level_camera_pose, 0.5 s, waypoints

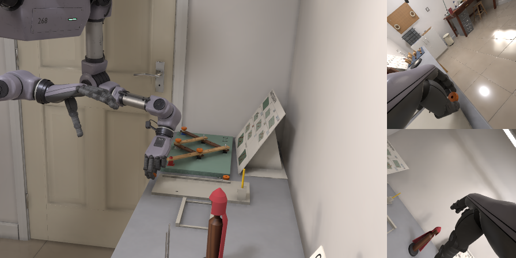R -235 344 1087, 66 71 -26, 75 -64 14, 96, tips 15 -12 123, 26 105 124, 5 106 125, -16 106 122, -40 102 103. L -109 644 1422, 0 100 0, 33 0 94, 19, tips 15 -30 124, 22 -64 125, 5 -64 125, -12 -41 57, -27 -39 52. Base. Camera 690, 2 31 95, 100 -6 0
R441586522566571474575436514096t500500500i500500500m500500500r500500500l500500500 L473661605500600500533500594019t500500500i500500500m500500500r500500500l500500500 B500500500

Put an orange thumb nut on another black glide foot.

L486646626500600500459500591005t501489497i499507498m500504498r500499498l500499499
